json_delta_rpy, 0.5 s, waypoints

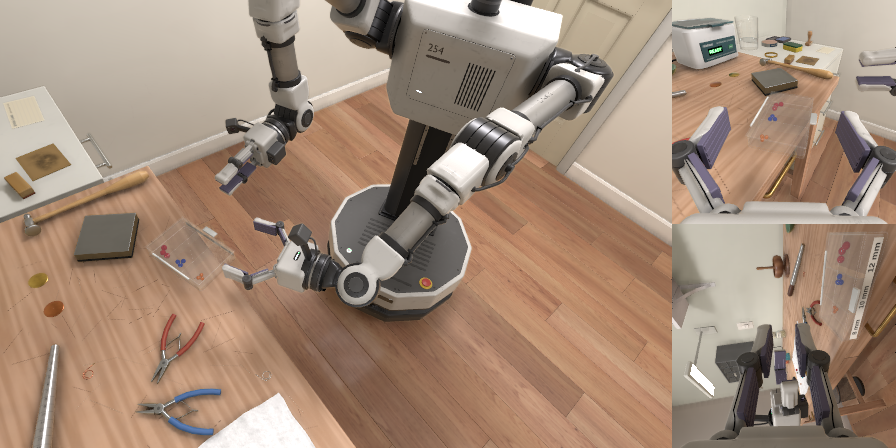R 592 -319 130, 97 -15 -18, -17 3 -98, 22. L 701 -221 119, 7 -100 -7, -100 -7 0, 96. Camera 1018 47 694, -60 -19 -78, -41 91 10

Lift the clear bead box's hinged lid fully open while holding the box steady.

{"right": {"position": {"x": -0.7, "y": -0.4, "z": -72.8}}, "left": {"position": {"x": -0.9, "y": 0.0, "z": -73.5}, "rotation": {"roll": -0.1, "pitch": -0.1, "yaw": -0.1}}}
